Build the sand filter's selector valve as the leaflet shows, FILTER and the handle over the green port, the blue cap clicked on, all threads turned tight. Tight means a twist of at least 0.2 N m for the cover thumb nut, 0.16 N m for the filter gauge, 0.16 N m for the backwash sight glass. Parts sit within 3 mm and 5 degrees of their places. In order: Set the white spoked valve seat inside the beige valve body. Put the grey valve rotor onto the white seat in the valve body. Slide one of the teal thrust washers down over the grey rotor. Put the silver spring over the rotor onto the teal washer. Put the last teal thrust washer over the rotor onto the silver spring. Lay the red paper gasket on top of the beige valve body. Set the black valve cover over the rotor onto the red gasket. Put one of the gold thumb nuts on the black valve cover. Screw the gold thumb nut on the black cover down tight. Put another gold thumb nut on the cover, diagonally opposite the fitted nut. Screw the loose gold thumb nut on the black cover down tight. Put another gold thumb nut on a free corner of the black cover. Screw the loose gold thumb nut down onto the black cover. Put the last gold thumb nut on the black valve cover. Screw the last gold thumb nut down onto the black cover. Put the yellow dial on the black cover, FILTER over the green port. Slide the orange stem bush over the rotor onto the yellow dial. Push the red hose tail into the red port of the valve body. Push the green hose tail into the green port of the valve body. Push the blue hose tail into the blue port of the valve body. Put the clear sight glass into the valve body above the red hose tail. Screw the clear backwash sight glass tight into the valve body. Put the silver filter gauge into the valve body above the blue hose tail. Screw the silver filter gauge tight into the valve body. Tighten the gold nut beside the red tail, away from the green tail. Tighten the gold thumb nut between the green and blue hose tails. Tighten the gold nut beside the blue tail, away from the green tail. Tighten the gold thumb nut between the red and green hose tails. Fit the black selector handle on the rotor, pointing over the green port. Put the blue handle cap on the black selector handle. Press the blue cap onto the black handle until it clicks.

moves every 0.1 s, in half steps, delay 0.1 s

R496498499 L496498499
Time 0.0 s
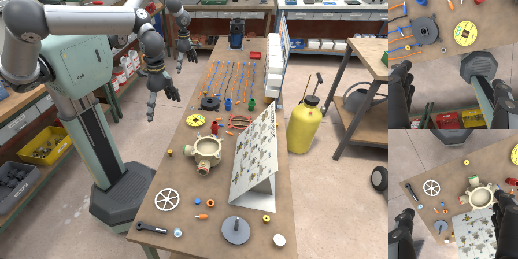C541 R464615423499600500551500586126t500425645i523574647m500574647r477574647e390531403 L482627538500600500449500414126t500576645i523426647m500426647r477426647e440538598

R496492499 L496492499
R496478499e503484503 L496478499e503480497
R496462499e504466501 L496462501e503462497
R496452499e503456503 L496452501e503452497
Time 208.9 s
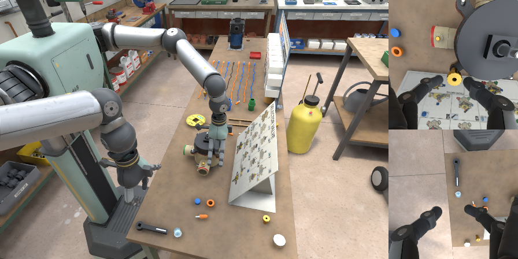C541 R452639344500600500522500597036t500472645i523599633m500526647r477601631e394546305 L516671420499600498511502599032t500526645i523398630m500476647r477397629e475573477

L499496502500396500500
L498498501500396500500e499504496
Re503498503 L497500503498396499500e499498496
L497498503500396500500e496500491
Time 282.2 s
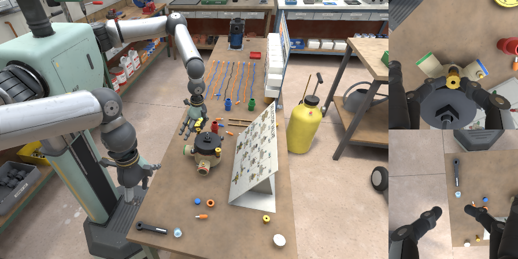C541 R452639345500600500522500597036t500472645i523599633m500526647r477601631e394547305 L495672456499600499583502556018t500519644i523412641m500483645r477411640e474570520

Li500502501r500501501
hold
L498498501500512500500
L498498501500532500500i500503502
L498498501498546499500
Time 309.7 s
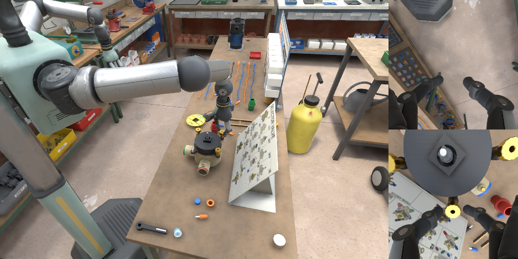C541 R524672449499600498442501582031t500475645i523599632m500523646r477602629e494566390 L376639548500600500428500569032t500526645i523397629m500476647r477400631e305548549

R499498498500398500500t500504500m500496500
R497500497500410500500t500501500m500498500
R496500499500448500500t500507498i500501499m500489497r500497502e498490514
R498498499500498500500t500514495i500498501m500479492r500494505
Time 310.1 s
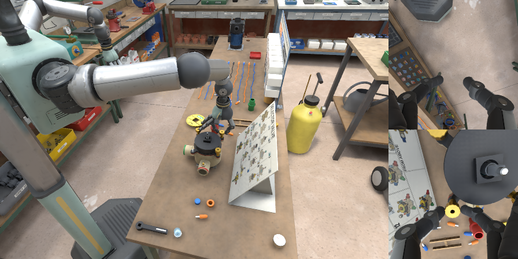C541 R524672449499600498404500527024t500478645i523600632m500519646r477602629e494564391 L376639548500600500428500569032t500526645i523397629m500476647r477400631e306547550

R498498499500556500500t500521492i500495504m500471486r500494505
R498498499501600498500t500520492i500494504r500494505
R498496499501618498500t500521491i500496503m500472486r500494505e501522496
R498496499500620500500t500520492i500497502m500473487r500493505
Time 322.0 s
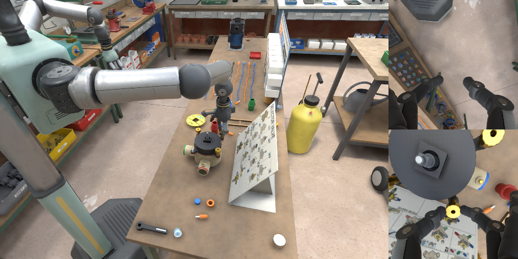C541 R523673449499600498485501599020t500480644i523591638m500518646r477591638e494572388 L376639548500600500428500569032t500526645i523397629m500476647r477400631e306547550

R500496500501606498500i500494504r500493504e499510502
R501496498501608498500i500494503r500494503e501498504
R501496498500608500500r500494503
R501496498500606500500i500498501r500495503
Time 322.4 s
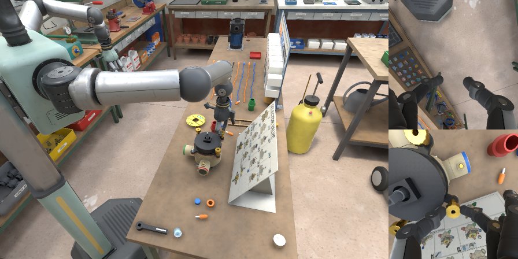C541 R524673449499600499561501579020t500480644i523584643m500518646r477583642e494573388 L376639548500600500428500569032t500526645i523397629m500476647r477400631e306547549

R501496496500606500500i500497501r500496502
R501494496500590500500t500513496i500498501m500482493r500499501e501510504
R499492496498550499500t500502499i500499500m500497499r500502499
R499490498499518498500t500499500i500502499m500501500
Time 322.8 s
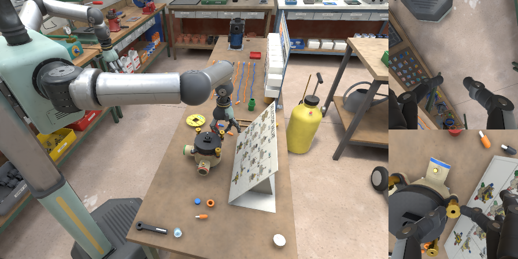C541 R524673449499600499599501517020t500480644i523580644m500518646r477579645e494576387 L376639548500600500428500569032t500526645i523397629m500476647r477400631e306547549

hold
Rt500500499r500501499
Rt500500499m500501500
Rt500497500m500503500
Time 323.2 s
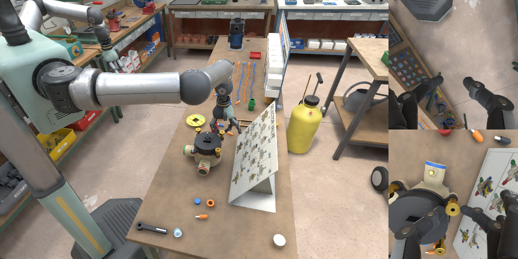C541 R524672449500600498600500509024t500478645i523581644m500520646r477581644e494575387 L376639548500600500428500569032t500526645i523397629m500476647r477400631e306547549

hold
hold
Ri500508496m500502500r500508496
Ri500513492r500512493
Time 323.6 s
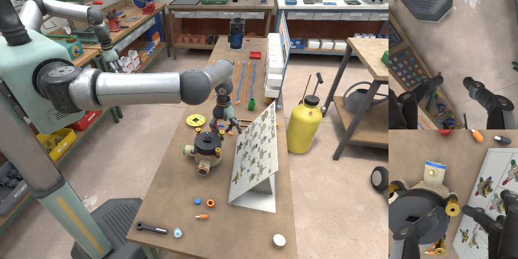C541 R524672449500600498600500509029t500476645i523581643m500522646r477581643e494575387 L377639548500600500428500569032t500526645i523397629m500476647r477400631e306547549

Rt500499500i500513491m500502500r500513492
Ri500512492r500512492
Rt500499500i500510492r500509494
R498498499500496500500r500507495
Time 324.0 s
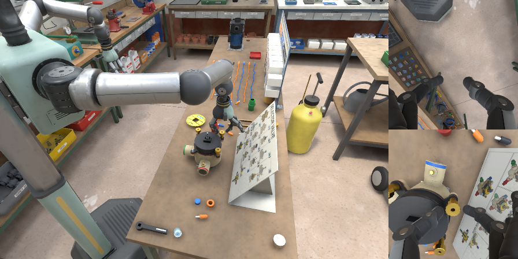C541 R524672449500600498600500509031t500475645i523595635m500524646r477594636e494575387 L376639548500600500428500569032t500526645i523397629m500476647r477400631e306547549

R498498499500464500500i500504496r500505496
R496498499500422500500e501480511
R496498499499400502500e502468517
R496498499499394502500
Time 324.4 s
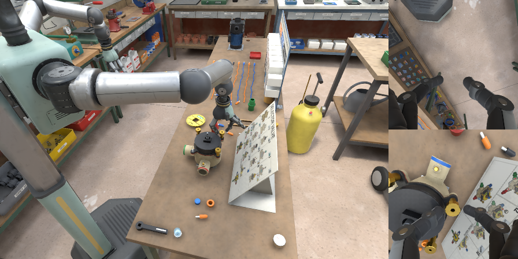C541 R524672449500600498593501536032t500474645i523601630m500524646r477602630e494573388 L376639548500600500428500569032t500526645i523397629m500476647r477400631e306547549

R496500499500392500500
R497500497500392500500e500482508
R499500498501394502500
R499502498499394502500
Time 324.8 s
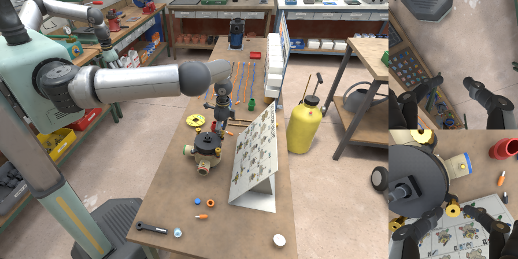C541 R524672449500600498539502592032t500474645i523602629m500524646r477602630e494569389 L376639548500600500428500569032t500526645i523397629m500476647r477400631e306547550

R497502497500394500500
R498498499500392500500i500501500
R498498499500394500500t500504500m500497500
R496498499500394500500m500496500e500498508
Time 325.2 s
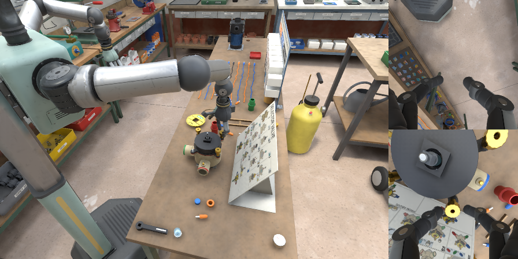C541 R524672449499600498461501592032t500474645i523603629m500524646r477602630e494566391 L376639548500600500428500569032t500526645i523397629m500476647r477400631e306547550

R499498498500392500500t500504500
R499498498500396500500t500499500m500496500e499504502
R498498499500430500500t500501500m500499500
Rt500504499i500499501m500494499r500499500
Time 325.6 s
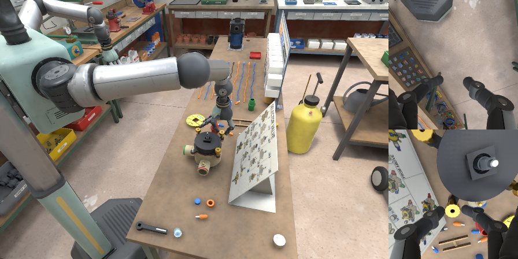C541 R524672449500600498407500537026t500477645i523603629m500521646r477602630e494565391 L376639548500600500428500569032t500526645i523397629m500476647r477400631e306547550

R498496499500530500500t500513496i500496503m500484494r500497503
R499500498500578500500t500520492i500493506m500474488r500494505
R499500498500604500500t500521492i500493505m500473487r500494505
R498498499500608500500t500521492i500494505m500473487r500493506e501514504
